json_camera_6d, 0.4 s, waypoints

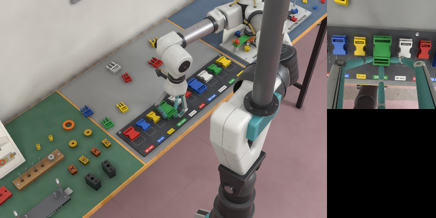R 37 17 1754, -3 61 79, 95 -23 22, 32, tips 0 -31 200, 24 16 200, -6 3 200. Camera 1362, -1 -65 -76
{"arm": {"position": [0.037, 0.017, 1.754], "rotation": [-0.317, -0.756, 0.572, 0.948, -0.231, 0.220], "gripper": 0.032, "thumb": [0.000, -0.031, 0.200], "index": [0.024, 0.016, 0.200], "middle": [-0.006, 0.003, 0.200]}}

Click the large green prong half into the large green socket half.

{"arm": {"position": [0.035, 0.016, 1.755], "rotation": [-0.328, -0.752, 0.572, 0.944, -0.234, 0.234], "gripper": 0.020, "thumb": [0.000, -0.026, 0.199], "index": [0.027, 0.011, 0.198], "middle": [-0.005, 0.003, 0.199]}}
